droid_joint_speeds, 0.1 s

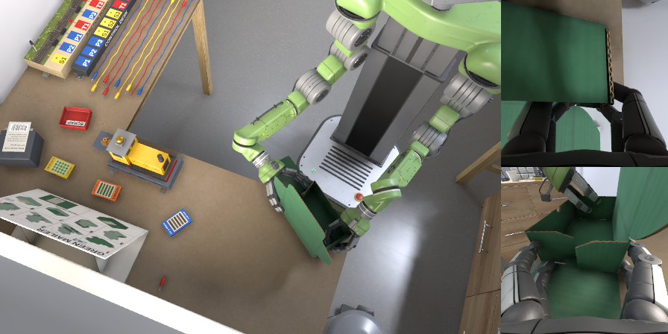R joints 19 -17 67 38 112 -116 36, 523 -93 849, 22 94 -27, 97 -23 0, 124, tips 18 -74 146, 18 66 149, -18 64 149, -18 -60 150. L joints -8 -28 65 77 27 -78 -73, 600 101 868, 72 -18 -67, 24 97 0, 3, tips 18 13 144, 18 -6 141, -18 -11 143, -18 8 142. Torso joints 617. Base. Camera 1019 27 2281, -33 -19 -92, -55 84 2

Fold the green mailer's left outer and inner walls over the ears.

[0.17, -0.15, 0.26, 0.08, -0.01, -0.32, 0.29, 0.05, 0.000, -0.018, -0.008, 0.000, 0.000, 0.000, 0.000, 0.000, 0.000, 0.000, 0.000, 0.000, 0.00, 0.00, 0.00, 0.01, 0.00, 0.00, 0.00, 1.00, 0.000, 0.000, 0.000, 0.000, 0.000, 0.000, 0.000, 0.000, 0.000, 0.000, 0.000, 0.000, 0.000, 0.000, 0.000, 0.00]
